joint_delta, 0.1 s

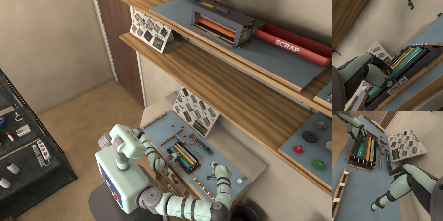R joints 107 83 -115 107 133 -33 -24, 496 -254 151, 0 0 -100, 57 82 0, 60, tips 13 -10 103, 13 89 103, 5 37 62. L joints 54 23 -83 119 25 -132 141, 421 -6 58, 55 -1 -83, -83 -1 -55, 16, tips 13 -25 104, 18 -53 106, 3 -54 105. Torso joints 247. Base. Camera -93 -564 1418, 40 53 -74, 78 -63 -3

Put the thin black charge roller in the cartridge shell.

R485498512504508497476493t500507501i500492502m500500500 L492497513516507482490515t499515502i500500499m500500499 B500500500
